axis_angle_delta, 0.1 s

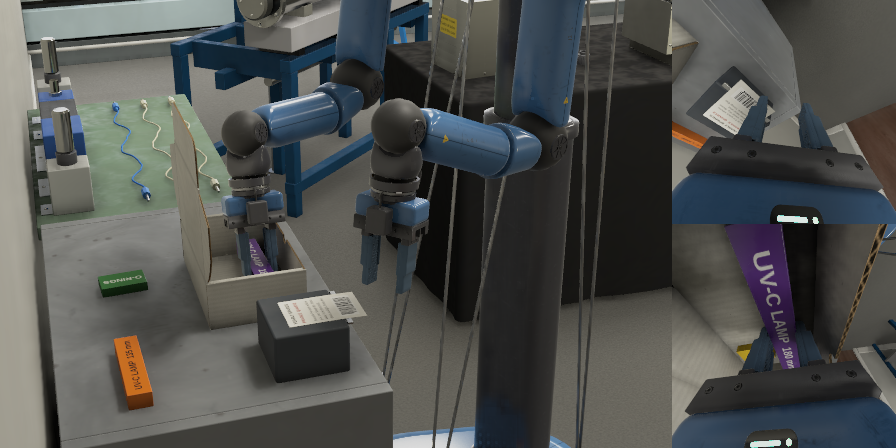R 465 -43 933, 9 26 -96, -94 33 0, 33. L 434 253 1020, 13 5 -99, -36 93 0, 45. Base. Camera 1271 1284 1701, -54 -74 -41, -80 60 -2

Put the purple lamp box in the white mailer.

right position: 0.0 0.0 -0.9; rotation: -0.10 -0.80 -0.59 0.1; gripper: 4.8
left position: 0.0 0.0 0.0; rotation: 0.93 0.20 0.30 0.1
base: 0.0 0.0 0.0
